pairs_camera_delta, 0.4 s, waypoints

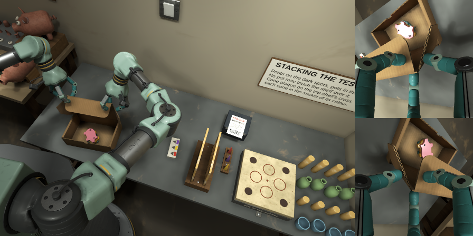R -287 -51 1004, -42 63 65, -90 -39 -20, 37, tips 0 -30 144, 21 12 142, -21 12 142. L -476 -86 1013, 22 75 62, -95 4 30, 29, tips 0 25 142, 20 -12 141, -16 -9 140. Base. Camera 1034, 6 -54 -84

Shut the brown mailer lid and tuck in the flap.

R: position x=-3 y=+8 z=+2 rotation rx=+4.2 ry=+8.9 rz=+1.1 grip=+27 thumb thumb_x=+0 thumb_y=-9 thumb_z=+3 index index_x=+15 index_y=+9 index_z=+5 middle middle_x=-12 middle_y=+7 middle_z=+5 | L: position x=-1 y=+8 z=+2 rotation rx=+7.4 ry=-6.9 rz=-1.7 grip=+38 thumb thumb_x=+0 thumb_y=+13 thumb_z=+4 index index_x=+19 index_y=-10 index_z=+6 middle middle_x=-17 middle_y=-10 middle_z=+6 | base forward=+0 left=+0 turn_left=+0.0
